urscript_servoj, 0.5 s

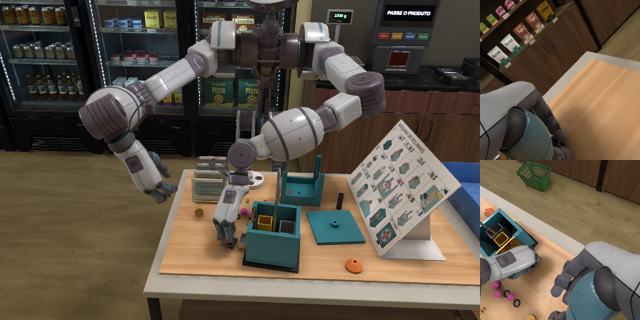R joints 97 37 -47 61 86 -107 17, 808 -302 230, -67 27 -70, 74 30 -60, 21, tips 22 37 153, 34 79 155, 9 78 154. L joints 114 13 -109 85 51 -59 73, 814 -133 30, 3 8 -100, -97 26 0, 2, tips 22 -43 153, 24 -76 155, 9 -55 85. Torso joints 458. Base. Camera 1608 -92 764, -87 -1 -50, -2 100 1
servoj([1.6976, 0.6535, -0.8287, 1.0633, 1.4953, -1.8602, 0.2982]) # right
rq_move(210) # right
set_thumb([0.022, 0.037, 0.153]) # right
set_index([0.034, 0.079, 0.155]) # right
set_middle([0.009, 0.078, 0.154]) # right
servoj([1.9867, 0.2252, -1.8960, 1.4821, 0.8825, -1.0319, 1.2723]) # left
rq_move(250) # left
set_thumb([0.022, -0.043, 0.153]) # left
set_index([0.024, -0.076, 0.155]) # left
set_middle([0.009, -0.055, 0.085]) # left
set_torso([0.458])
set_base([0.000, 0.000, 0.0000])

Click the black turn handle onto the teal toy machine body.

servoj([1.6974, 0.6541, -0.8285, 1.0652, 1.4956, -1.8603, 0.2994]) # right
set_thumb([0.021, 0.037, 0.153]) # right
set_index([0.034, 0.078, 0.155]) # right
servoj([1.9985, 0.2305, -1.8851, 1.4933, 0.9007, -1.0457, 1.2601]) # left
rq_move(255) # left
set_thumb([0.023, -0.054, 0.149]) # left
set_index([0.025, -0.063, 0.151]) # left
set_middle([0.009, -0.055, 0.079]) # left
